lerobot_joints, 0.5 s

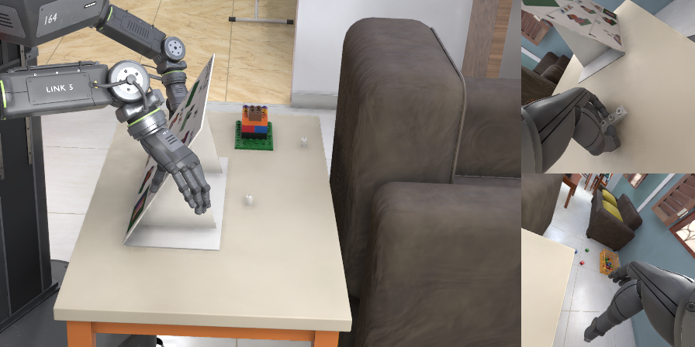R joints 54 58 -68 115 39 -68 59, 520 -227 242, 0 0 -100, 100 0 0, 81, tips 13 -10 103, 18 89 104, 3 90 105, -11 90 102, -24 88 86. L joints -53 18 39 87 93 -61 -105, 75 443 -3, 0 0 -100, -80 60 0, 7, tips 15 -25 90, 15 -53 91, 6 -36 62, -8 -34 56, -18 -33 50. Torso joints 671. Base. Camera 1198 -1279 923, -40 80 -45, 88 47 5
{"right_j1.pos": 53.9, "right_j2.pos": 58.1, "right_j3.pos": -67.5, "right_j4.pos": 114.9, "right_j5.pos": 38.6, "right_j6.pos": -68.4, "right_j7.pos": 59.3, "right_grip.pos": 100, "right_thumb_x.pos": 12.5, "right_thumb_y.pos": -10.3, "right_thumb_z.pos": 103.3, "right_index_x.pos": 17.7, "right_index_y.pos": 89.0, "right_index_z.pos": 104.3, "right_middle_x.pos": 3.3, "right_middle_y.pos": 89.6, "right_middle_z.pos": 105.3, "right_ring_x.pos": -10.5, "right_ring_y.pos": 89.9, "right_ring_z.pos": 102.2, "right_little_x.pos": -23.7, "right_little_y.pos": 87.8, "right_little_z.pos": 85.8, "left_j1.pos": -53.1, "left_j2.pos": 18.3, "left_j3.pos": 39.3, "left_j4.pos": 87.4, "left_j5.pos": 93.2, "left_j6.pos": -61.2, "left_j7.pos": -105.4, "left_grip.pos": 9, "left_thumb_x.pos": 14.5, "left_thumb_y.pos": -24.8, "left_thumb_z.pos": 90.0, "left_index_x.pos": 14.8, "left_index_y.pos": -53.0, "left_index_z.pos": 90.7, "left_middle_x.pos": 5.6, "left_middle_y.pos": -36.5, "left_middle_z.pos": 61.8, "left_ring_x.pos": -8.0, "left_ring_y.pos": -34.1, "left_ring_z.pos": 55.7, "left_little_x.pos": -18.0, "left_little_y.pos": -32.7, "left_little_z.pos": 49.7, "t1.pos": 671.0, "forward.pos": 0.0, "left.pos": 0.0, "turn_left.pos": 0.0}

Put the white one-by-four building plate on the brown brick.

{"right_j1.pos": 53.9, "right_j2.pos": 58.1, "right_j3.pos": -67.5, "right_j4.pos": 114.9, "right_j5.pos": 38.6, "right_j6.pos": -68.5, "right_j7.pos": 59.3, "right_grip.pos": 100, "right_thumb_x.pos": 12.5, "right_thumb_y.pos": -10.3, "right_thumb_z.pos": 103.3, "right_index_x.pos": 17.8, "right_index_y.pos": 89.0, "right_index_z.pos": 104.3, "right_middle_x.pos": 3.3, "right_middle_y.pos": 89.6, "right_middle_z.pos": 105.3, "right_ring_x.pos": -10.6, "right_ring_y.pos": 89.9, "right_ring_z.pos": 102.2, "right_little_x.pos": -23.7, "right_little_y.pos": 87.8, "right_little_z.pos": 85.8, "left_j1.pos": -53.0, "left_j2.pos": 18.3, "left_j3.pos": 39.2, "left_j4.pos": 87.3, "left_j5.pos": 93.1, "left_j6.pos": -61.2, "left_j7.pos": -105.5, "left_grip.pos": 0, "left_thumb_x.pos": 14.5, "left_thumb_y.pos": -28.6, "left_thumb_z.pos": 88.6, "left_index_x.pos": 16.0, "left_index_y.pos": -47.8, "left_index_z.pos": 89.5, "left_middle_x.pos": 5.7, "left_middle_y.pos": -36.5, "left_middle_z.pos": 58.8, "left_ring_x.pos": -8.0, "left_ring_y.pos": -34.1, "left_ring_z.pos": 52.7, "left_little_x.pos": -17.0, "left_little_y.pos": -32.7, "left_little_z.pos": 47.7, "t1.pos": 670.9, "forward.pos": 0.0, "left.pos": 0.0, "turn_left.pos": 0.0}
